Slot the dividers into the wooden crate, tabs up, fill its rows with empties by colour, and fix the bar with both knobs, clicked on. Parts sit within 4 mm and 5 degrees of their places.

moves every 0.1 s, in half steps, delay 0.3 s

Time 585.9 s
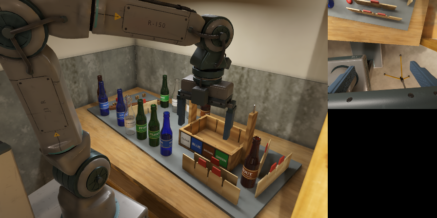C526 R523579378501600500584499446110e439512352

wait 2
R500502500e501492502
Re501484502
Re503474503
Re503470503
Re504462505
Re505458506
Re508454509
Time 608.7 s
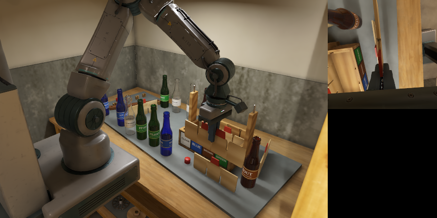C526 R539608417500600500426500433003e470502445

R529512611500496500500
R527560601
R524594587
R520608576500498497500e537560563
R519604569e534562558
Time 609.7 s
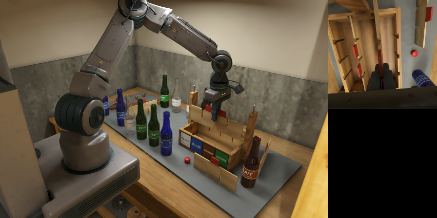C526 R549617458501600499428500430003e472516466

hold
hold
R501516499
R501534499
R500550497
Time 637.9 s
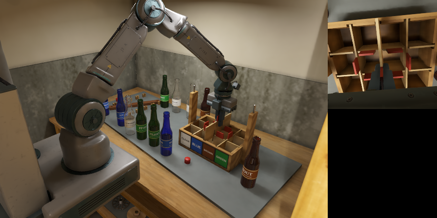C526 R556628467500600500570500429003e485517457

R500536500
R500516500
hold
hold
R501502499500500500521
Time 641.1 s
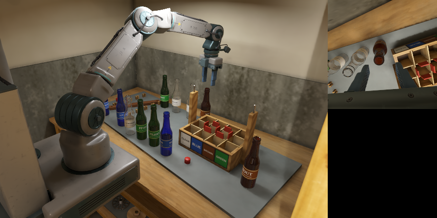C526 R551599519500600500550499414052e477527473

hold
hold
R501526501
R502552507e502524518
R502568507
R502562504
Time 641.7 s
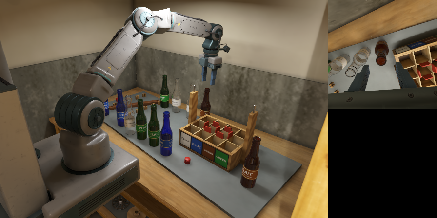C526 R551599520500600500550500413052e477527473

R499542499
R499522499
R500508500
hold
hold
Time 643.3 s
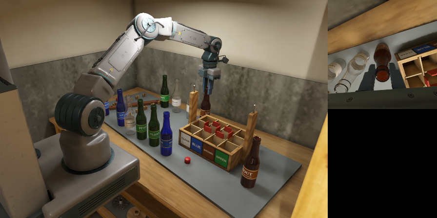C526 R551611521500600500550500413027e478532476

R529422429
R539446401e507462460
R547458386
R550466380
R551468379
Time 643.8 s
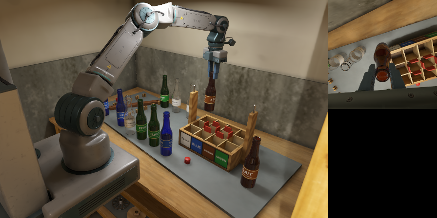C526 R555589511500600500550500413027e478524469

R546482385
R542496398
R532510421
R523512445
R510508474
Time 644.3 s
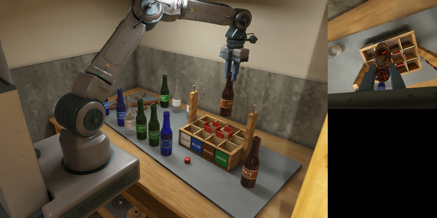C526 R568582479500600500550500413027e484515455

hold
R500498500
hold
hold
hold
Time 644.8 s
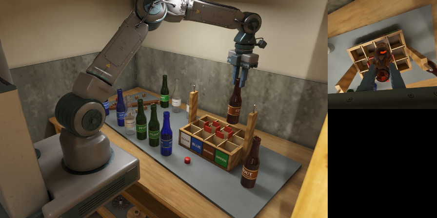C526 R572584472500600500550500413027e486515453

R501514501
R503530500
R501546499e503510514
R500552500e502512515
R499562501e505516515
R499570501e509520514
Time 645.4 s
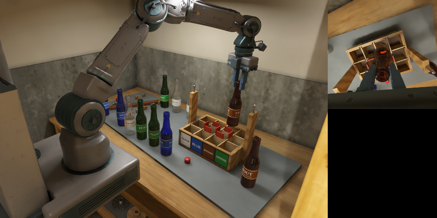C526 R572588471500600500550500413027e487516453

R500572500
R500566500
R500550500
R499532499
R500514497
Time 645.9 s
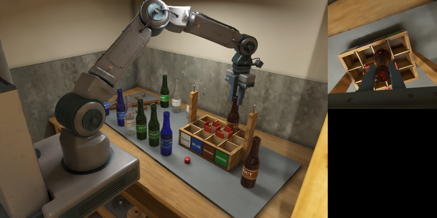C526 R572605472500600500550500413027e488520457

hold
R500502500
R500502500500500500500
R500500500
hold
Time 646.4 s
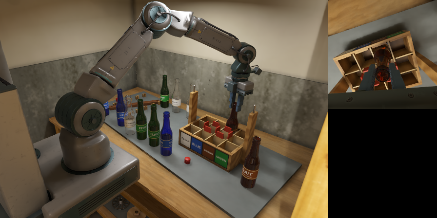C526 R572611471500600500550500413027e490522458

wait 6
R500498500500500500511
R500500500
hold
hold
hold
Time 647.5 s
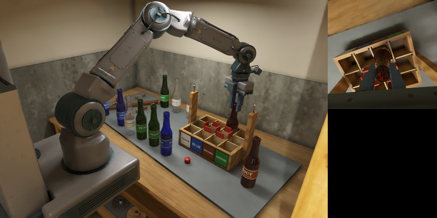C526 R572611471500600500550500413035e490522458

hold
hold
hold
R500476500
R499450499
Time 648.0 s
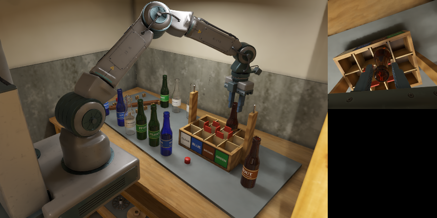C526 R572611472500600500550500413038e490522458

R486420495
R467412492500500500503
R436430487
R406460482500500500505
R384490475
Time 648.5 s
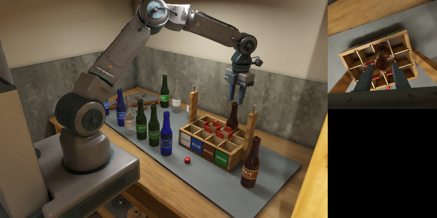C526 R570599471500600500550500413038e488519456

R374508472499500501506e404436463
R370518470e407444456
R369518472499502501500
R370516470
R373516470
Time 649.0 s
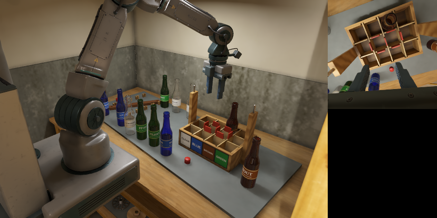C526 R541594465501600500550500413052e463499446

R378518473
R390516475
R416512480
R444508487
R471504496
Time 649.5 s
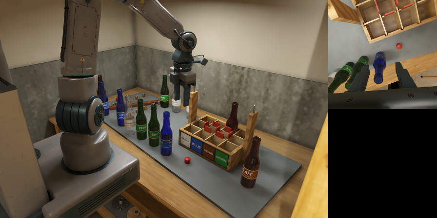C526 R512598458501600500549500413052e448490428

hold
hold
hold
R499526499
R497554497
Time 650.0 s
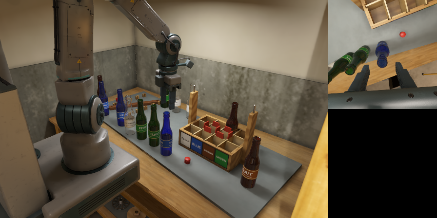C526 R502599456500600500549500413052e445487415

R497568500
R499560501
R500540500
R501522499
hold
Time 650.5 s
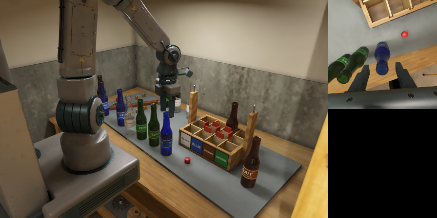C526 R501609456500600500549500413052e446489424

hold
hold
R500500500500500500460
R500500500500500500460
R500500500500500500460
R500500500500500500490
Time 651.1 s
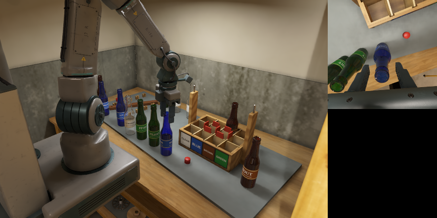C526 R501614456500600500549500413052e447490430

R500500500500500500490
R500500500500500500490
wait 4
R500476500
R501450501
R510418504
R523402507
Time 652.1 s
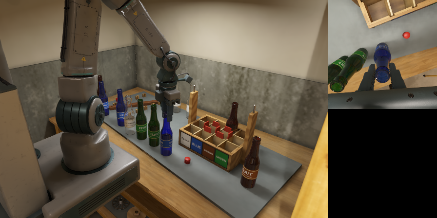C526 R501614456500600500549500413027e447490430

R548404519
R569422531
R591442543e515516587
R607456549
R614466550
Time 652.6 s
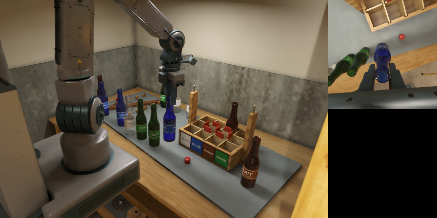C526 R506594457500600500549500413027e445487416

R617474550
R620482550
R618490551
R611500547
R600508542
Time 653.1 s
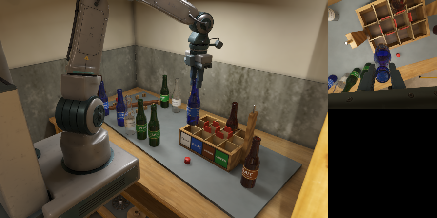C526 R532583469500600500549500413027e454495441

R575512531
R551512522
R525506512
hold
hold
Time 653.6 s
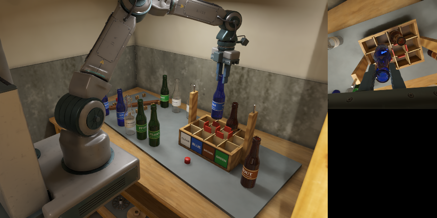C526 R558584481499600500549500413027e475510456

R499498499
hold
hold
R499512501500500497500
R497528500
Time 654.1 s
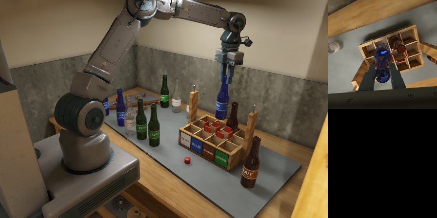C526 R562585482500600500549500413027e478513457

R497544500
R500552500e504514517
R501564499e507520520
R500570500
R500570500
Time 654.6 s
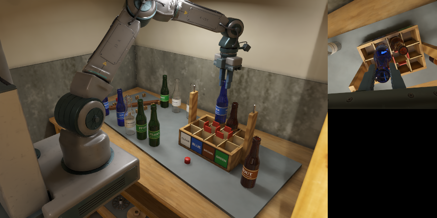C526 R561593482501600500549499413027e478514459

R500560500
R499546499
R499530499
R499514499
R500504500
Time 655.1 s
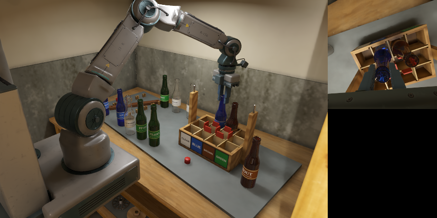C526 R561609482501600500549499413027e481519463

hold
hold
R500500500500500500511
hold
hold
R500500500
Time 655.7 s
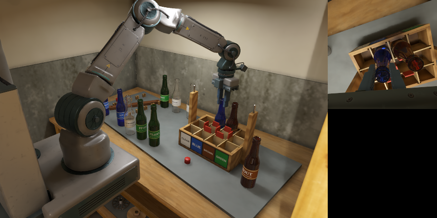C526 R561611482501600500549499413027e481520463

hold
hold
hold
hold
R500474500
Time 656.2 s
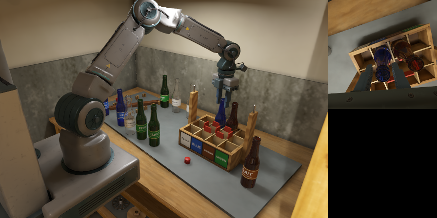C526 R561611482501600500549499413038e481520463

R500446497
R504418484
R505410464500500500503
R514424429e494468462
R518448397501500501506e504472457
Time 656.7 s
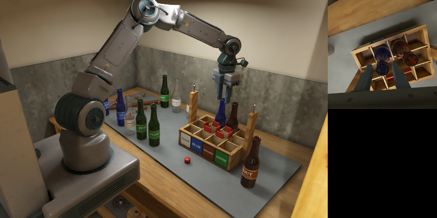C526 R561602481502600500549499413038e479516460

R523466377
R527476370501500501505
R524492370499500501500
R523508374
R524526376
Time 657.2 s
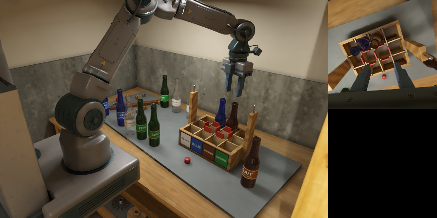C526 R566589460501600500549500413052e479510452

R524538376500500500500
R523542377
R521538389e542516468
R516530414500500500500
R512522443
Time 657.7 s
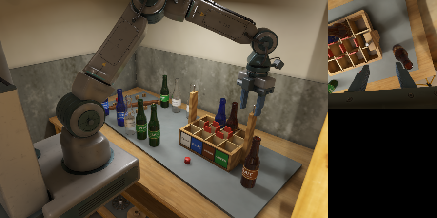C526 R572594427500600500549500413052e487508440

R506510473
R501502490
hold
hold
R494526500
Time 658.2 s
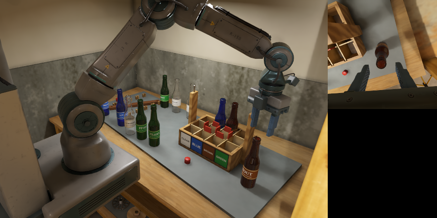C526 R575599411500600501549500413052e495512433

R489552501
R490566502
R497560500
R500542500
R500524500
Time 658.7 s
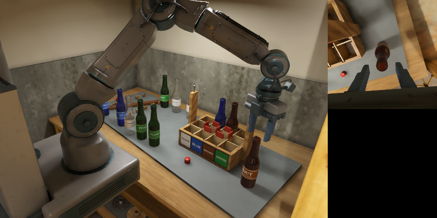C526 R573606411500600500549500413052e496512434

hold
hold
hold
R500500500500500500460
R500500500500500500460
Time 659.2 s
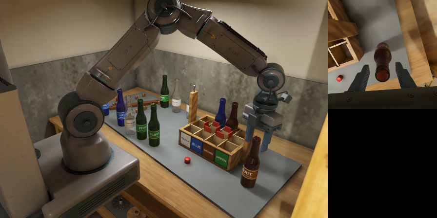C526 R573614411500600500549500413052e499515435

R500500500500500500460
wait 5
R500476500
R500450500
R499416504e472474498
R494400513e465470500
